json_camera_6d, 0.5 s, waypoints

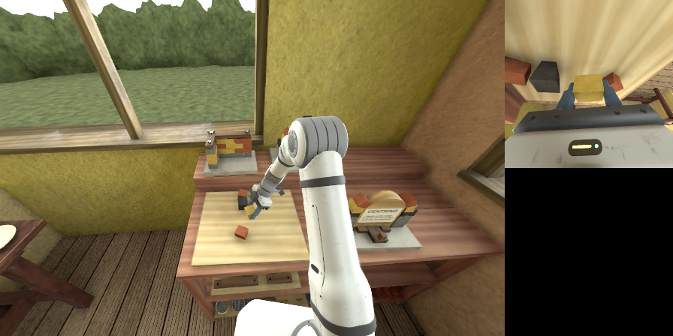R -7 202 813, -45 79 41, 37 59 -72, 48. Base. Head 8 39. Camera 753, 0 -77 -63
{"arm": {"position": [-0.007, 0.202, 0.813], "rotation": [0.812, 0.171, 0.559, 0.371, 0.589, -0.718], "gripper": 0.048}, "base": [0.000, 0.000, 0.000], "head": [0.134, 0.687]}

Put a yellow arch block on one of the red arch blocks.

{"arm": {"position": [0.169, 0.141, 0.752], "rotation": [0.941, 0.047, 0.336, 0.251, 0.569, -0.783], "gripper": 0.040}, "base": [0.000, 0.000, 0.000], "head": [0.134, 0.687]}
